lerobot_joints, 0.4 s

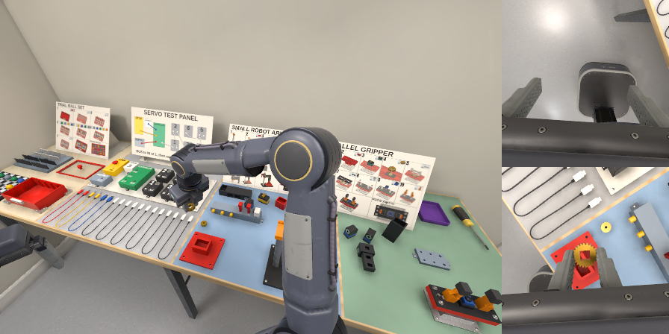R joints -11 26 1 92 -26 53 13, 535 -164 188, 27 5 -96, 18 -98 0, 28. L joints -11 20 0 81 -20 83 14, 476 214 265, 0 0 -100, 0 -100 0, 110. Torso joints 431. Base. Head -36 37. Camera 43 -51 699, 64 -48 -60, -59 -80 0
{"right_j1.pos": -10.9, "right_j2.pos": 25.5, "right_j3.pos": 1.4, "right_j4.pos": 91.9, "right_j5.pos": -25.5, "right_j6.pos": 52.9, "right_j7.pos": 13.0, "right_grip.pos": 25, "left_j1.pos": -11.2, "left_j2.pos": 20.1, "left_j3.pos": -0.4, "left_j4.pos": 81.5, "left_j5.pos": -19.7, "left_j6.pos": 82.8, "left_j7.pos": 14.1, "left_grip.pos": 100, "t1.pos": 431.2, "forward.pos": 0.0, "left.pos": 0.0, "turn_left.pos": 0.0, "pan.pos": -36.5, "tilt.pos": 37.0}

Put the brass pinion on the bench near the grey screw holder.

{"right_j1.pos": -11.0, "right_j2.pos": 25.5, "right_j3.pos": 1.4, "right_j4.pos": 91.8, "right_j5.pos": -25.5, "right_j6.pos": 53.0, "right_j7.pos": 13.0, "right_grip.pos": 0, "left_j1.pos": -11.2, "left_j2.pos": 20.1, "left_j3.pos": -0.4, "left_j4.pos": 81.4, "left_j5.pos": -19.7, "left_j6.pos": 82.8, "left_j7.pos": 14.1, "left_grip.pos": 100, "t1.pos": 431.2, "forward.pos": -5.3, "left.pos": -12.8, "turn_left.pos": -1.3, "pan.pos": -36.5, "tilt.pos": 37.0}
